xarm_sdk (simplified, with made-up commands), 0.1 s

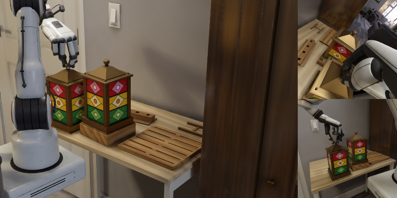R 427 303 274, 3 -5 -100, 2 -100 5, 13, tips 21 49 177, 34 82 179, 8 84 178, -15 61 80, -31 59 72. Base. Camera -649 -1172 850, 68 63 -38, 69 -73 1
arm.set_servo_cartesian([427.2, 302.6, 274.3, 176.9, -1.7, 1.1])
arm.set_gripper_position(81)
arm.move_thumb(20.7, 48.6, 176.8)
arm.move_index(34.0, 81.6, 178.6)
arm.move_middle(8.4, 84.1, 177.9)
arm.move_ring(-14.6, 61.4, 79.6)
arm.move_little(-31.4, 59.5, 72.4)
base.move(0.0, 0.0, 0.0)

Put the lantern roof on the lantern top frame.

arm.set_servo_cartesian([427.0, 303.0, 273.6, 176.9, -1.7, 1.1])
arm.set_gripper_position(93)
arm.move_thumb(20.6, 47.6, 176.8)
arm.move_index(34.0, 83.5, 178.6)
arm.move_middle(8.4, 86.0, 177.9)
arm.move_ring(-14.5, 61.5, 79.5)
arm.move_little(-30.7, 59.2, 73.0)
base.move(0.0, -0.1, 0.0)
